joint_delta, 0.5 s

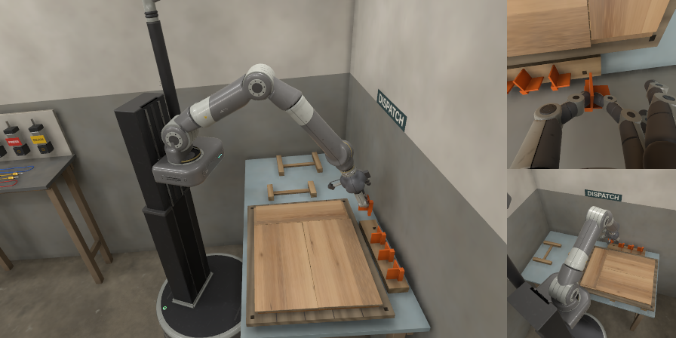R joints -8 54 3 87 13 17 -112, 772 158 171, 39 19 -90, -21 97 11, 0, tips 0 -12 175, 30 100 175, 0 9 178, -30 104 173. Torso joints 880. Base. Camera 772 -969 1041, -33 78 -53, 94 34 -9

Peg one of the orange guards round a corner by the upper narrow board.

R216438249681618421894501t500528484i500499501m500461474r500497501 B500500500
